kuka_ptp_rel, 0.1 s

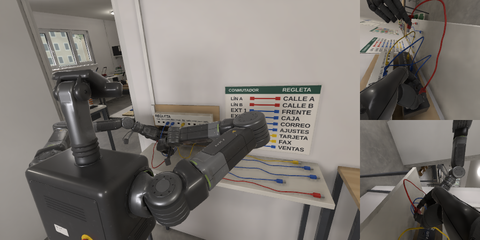R joints 111 34 -109 124 49 -40 11, 459 4 961, 64 0 -77, 0 100 0, 2, tips 16 35 124, 16 60 125, 7 45 62, -10 43 56, -22 42 51. L joints 98 50 -100 91 106 -31 -75, 616 172 937, 67 -1 -74, 4 100 2, 2, tips 16 -35 124, 16 -59 125, 6 -45 63, -10 -43 56, -22 -42 51. Torso joints 247. Base. Camera -258 -414 1456, 84 40 -36, 39 -92 -10

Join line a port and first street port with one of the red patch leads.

R: PTP_REL {A1 -0.12, A2 0.00, A3 0.00, A4 -0.02, A5 -0.10, A6 0.00, A7 0.01}
R: GRIP(0.0)
L: PTP_REL {A1 0.29, A2 -0.71, A3 -0.40, A4 -1.00, A5 0.89, A6 -0.50, A7 -1.34}
L: GRIP(0.0)
